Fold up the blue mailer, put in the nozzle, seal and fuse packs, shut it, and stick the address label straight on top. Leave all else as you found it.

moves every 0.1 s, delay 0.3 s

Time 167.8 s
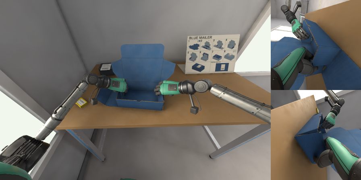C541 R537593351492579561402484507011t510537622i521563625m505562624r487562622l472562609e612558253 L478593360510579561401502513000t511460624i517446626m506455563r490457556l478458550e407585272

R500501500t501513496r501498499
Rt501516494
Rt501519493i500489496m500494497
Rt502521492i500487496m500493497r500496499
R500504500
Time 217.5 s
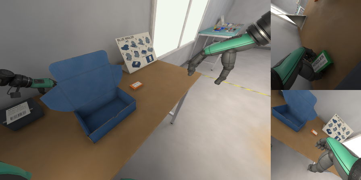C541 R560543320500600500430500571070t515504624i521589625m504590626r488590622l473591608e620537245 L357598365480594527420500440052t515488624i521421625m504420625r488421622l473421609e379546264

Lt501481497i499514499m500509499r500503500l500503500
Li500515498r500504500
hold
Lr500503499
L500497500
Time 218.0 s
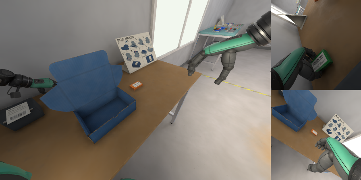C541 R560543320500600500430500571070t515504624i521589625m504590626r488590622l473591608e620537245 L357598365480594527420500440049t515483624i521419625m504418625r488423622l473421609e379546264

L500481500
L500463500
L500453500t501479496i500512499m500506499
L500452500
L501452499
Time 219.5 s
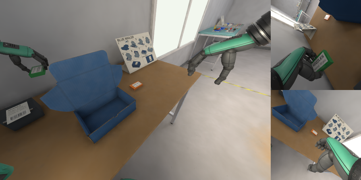C541 R560543320500600500430500571070t515504624i521589625m504590626r488590622l473591608e620537245 L370548357482595524419499442049t515485625i521421626m504420625r488425622l473424609e377536262

L541467484497502498500
L543469484496503498500
L544469485496503498500
L544469485496503498500
L544470485496502497500
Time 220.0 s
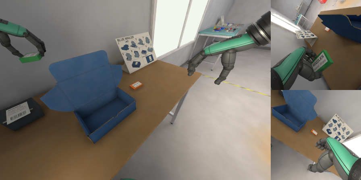C541 R560543320500600500430500571070t515504624i521589625m504590626r488590622l473591608e620537245 L388528349486597520417499444049t515485624i521421626m504420626r488425622l473424609e379533266

L546474486496502497500
L548481488496503498500e510489514
L551490491496503498500e509491511
L554496493497503497500e511497514
L556499495497503497500e514500517
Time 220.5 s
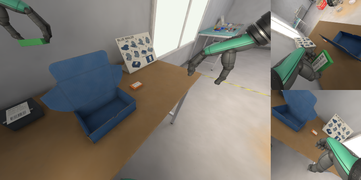C541 R560543320500600500430500571070t515504624i521589625m504590626r488590622l473591608e620537245 L411513341491599514414499448049t515485624i521421626m504420626r488425622l473424609e385531276

L555501496496502498500e516498518
L555500496496502498500
L555500495497503497500
L555500495497503497500
L555500496497502497500
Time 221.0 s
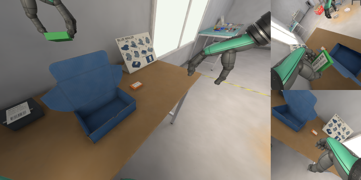C541 R560544320500600500430500571070t515504624i521589625m504590626r488590622l473591608e621537245 L439510338494600508412499453049t515485624i521421626m504420626r488425622l473424609e391528284

L556500496496502497500
L552500496497502498500
L533499497498502499500
L512499498
L500499499500500499500
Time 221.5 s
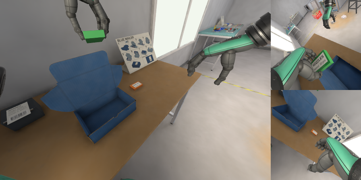C541 R561544320500600500430500571070t515504624i521589625m504590626r488590622l473591608e621537245 L468510336498600502410499457049t515485624i521421626m504420626r488425622l473424609e404527295

hold
B500500501
B501496510
B502488525
B503479543
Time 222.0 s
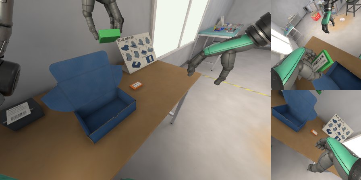C541 R561544320500600500430500571070t515504624i521589625m504590626r488590622l473591608e621537245 L476510335500600500409500458049t515485624i521421626m504420626r488425622l473424609e409526298

B505472557
B506468566
B506468568
B506470564
B505475554
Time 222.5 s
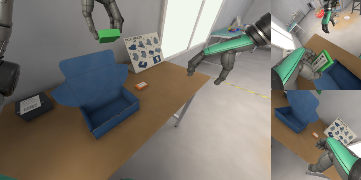C541 R561544320500600500430500571070t515504624i521589625m504590626r488590622l473591608e621537245 L476510335500600500409500458049t515485624i521421626m504420626r488425622l473424609e409526298

B503482538
B501491520
B500493513
B498489522
B497481539
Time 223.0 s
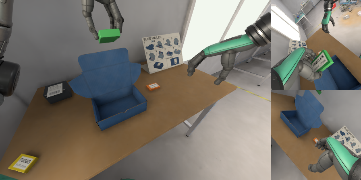C541 R560544320500600500430500571070t515504624i521590625m504590626r488590622l473591608e620537245 L476510335500600500409500458049t515485624i521421626m504420626r488425622l473424609e408526298

B496474554
B496468564
B496466568
B496468565
B496473557
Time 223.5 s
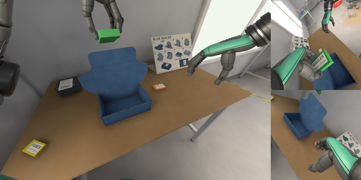C541 R561544320500600500430500571070t515504624i521589625m504590626r488590622l473591608e621537245 L476510335500600500409500458049t515485624i521421626m504420626r488425622l473424609e409526298

B497480543
B498489525
B498494514
B496492518
Li499513498m500507498 B492484534
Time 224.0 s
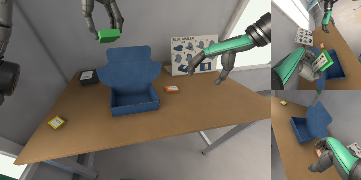C541 R560544320500600500430500571070t515504624i521590625m504590626r488590622l473591608e620537246 L476510335500600500409500458049t515485624i521421626m504420626r488425622l473424609e408526298

B488477550
B486472562
L502498497 B486470567
B486470566
B487474559
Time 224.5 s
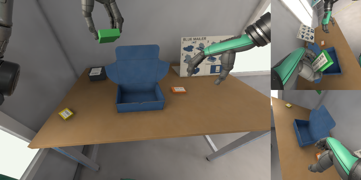C541 R561544320500600500430501571070t515504624i521590625m504590626r488590622l473591608e621537245 L476511335500600500409500458049t515485624i521421626m504420625r488425622l473424609e409526297

B490479546
B494487529
hold
hold
hold
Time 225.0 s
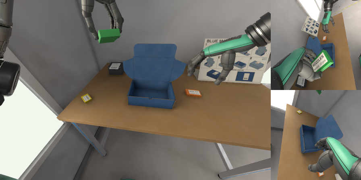C541 R560544320500600500430500571070t515504624i521590625m504590626r488590622l473591608e620537246 L476510335500600500409500458049t515485624i521421626m504420625r488425622l473424609e408526298

hold
hold
L511518502504507500500
L521538508508514501500
L525549511509517501500
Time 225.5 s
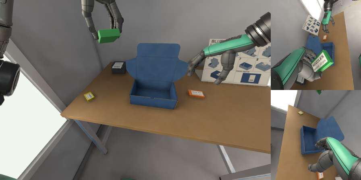C541 R561544320500600500430500571070t515504624i521590625m504590626r488590622l473591608e621537245 L476510335500600500409500458049t515485624i521421626m504420625r488425622l473424609e409526298

L526547511509517501500
L526547509509517500500
L526547509510517500500
L525547509510517500500
L525547510510517501500e505521500
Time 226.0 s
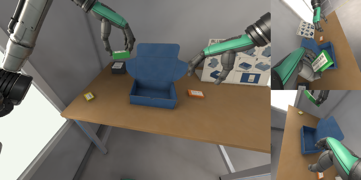C541 R561544320500600500430500571070t515504624i521589625m504590626r488590622l473591608e621537245 L485527339499599512402502478049t515485624i521421626m504420625r488425622l473424609e409536299

L525547510509517501500e506520500
L525547511509516500500
L525545515506511500500
L524543520503505500500
L523542524
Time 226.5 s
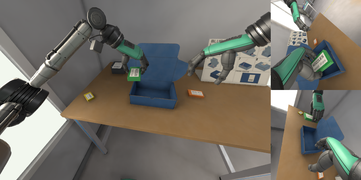C541 R561544320500600500430500571070t515504624i521589625m504590626r488590622l473591608e620537245 L499552345503596528400501509049t515485624i521421626m504420625r488425622l473424609e412548299

L522542524
L515541517
L507541508501500499500
L501541502
L500539500
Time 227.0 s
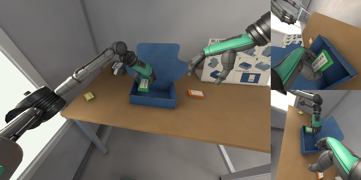C541 R560544320500600500430500571070t515504624i521589625m504590626r488590622l473591608e620537245 L511575356506594533402500519049t515485624i521421626m504420625r488425622l473424609e422557301

L500531500e497509495
L500522500
L499511500
hold
hold
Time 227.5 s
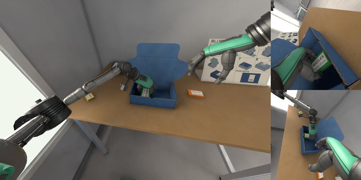C541 R560544320500600500430500571070t515504624i521589625m504590626r488590622l473591608e621537245 L513595358507594534402500519049t515485624i521421626m504420625r488425622l473424609e423564298

hold
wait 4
Lt500490499i500506499m500503499r500500501
Lt499500500i500501500m500501500r500501500
Lt500501500i500499500m500499500r500499500l500499500
Lt500501500i500498500m500498500r500498499l500498500
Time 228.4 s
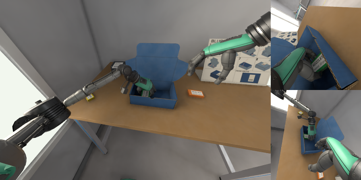C541 R560544320500600500430500571070t515504624i521589625m504590626r488590622l473591608e620537245 L513598358507594534402500519049t515485624i521421626m504420625r488425622l473424609e422565298

Lt500501500i500498500m500497500r500496500l500497500
Lt500502500i500497500m500497500r500496500l500496500
Lt500509500i500492500m500492500r500488500l500488500
Lr500488500l500490500
Lm500495500r500491500
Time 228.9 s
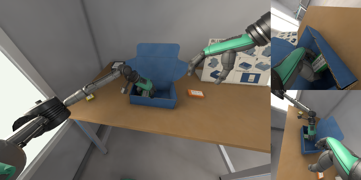C541 R560544320500600500430500571070t515504624i521589625m504590626r488590622l473591608e620537245 L513598358507594534402500519055t514488625i521418626m504417625r488422622l473421609e422565298

Ll500497499
Lt501500500
hold
hold
L500479499
